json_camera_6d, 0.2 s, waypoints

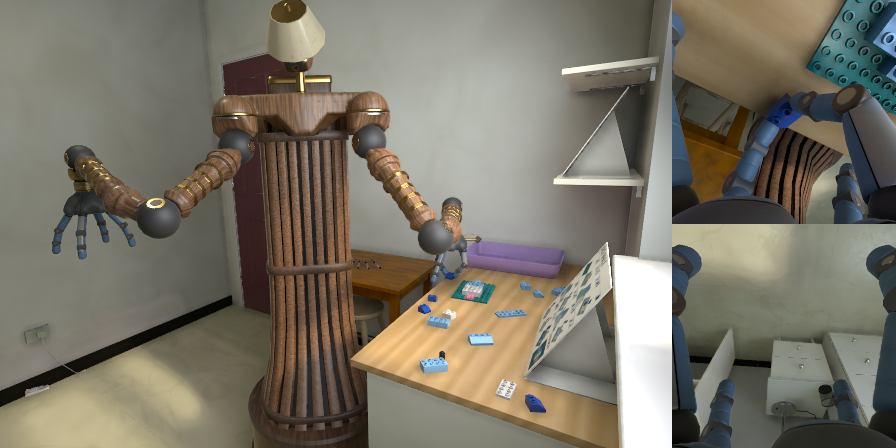R -790 70 1227, 4 98 20, 26 18 -95, 195, tips 0 -110 179, 109 0 179, 0 109 179, -109 0 179. L 488 207 1592, 4 98 19, 66 12 -75, 25, tips 0 23 178, 121 0 174, 0 -22 179, -124 0 174. Base. Camera 566, -4 -98 -20
{"right": {"position": [-0.790, 0.070, 1.227], "rotation": [0.964, -0.086, 0.250, 0.262, 0.179, -0.948], "gripper": 0.195, "thumb": [0.000, -0.110, 0.179], "index": [0.109, 0.000, 0.179], "middle": [0.000, 0.109, 0.179], "ring": [-0.109, 0.000, 0.179]}, "left": {"position": [0.488, 0.207, 1.592], "rotation": [0.754, -0.154, 0.638, 0.655, 0.121, -0.746], "gripper": 0.025, "thumb": [0.000, 0.023, 0.178], "index": [0.121, 0.000, 0.174], "middle": [0.000, -0.022, 0.179], "ring": [-0.124, 0.000, 0.174]}, "base": [0.000, 0.000, 0.000]}

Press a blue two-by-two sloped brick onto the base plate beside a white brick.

{"right": {"position": [-0.790, 0.070, 1.227], "rotation": [0.964, -0.087, 0.250, 0.262, 0.179, -0.948], "gripper": 0.195, "thumb": [0.000, -0.110, 0.179], "index": [0.109, 0.000, 0.179], "middle": [0.000, 0.109, 0.179], "ring": [-0.109, 0.000, 0.179]}, "left": {"position": [0.487, 0.196, 1.575], "rotation": [0.838, -0.136, 0.528, 0.544, 0.143, -0.827], "gripper": 0.010, "thumb": [0.000, 0.000, 0.164], "index": [0.117, 0.000, 0.177], "middle": [0.000, 0.012, 0.156], "ring": [-0.129, 0.000, 0.171]}, "base": [0.000, 0.000, 0.000]}
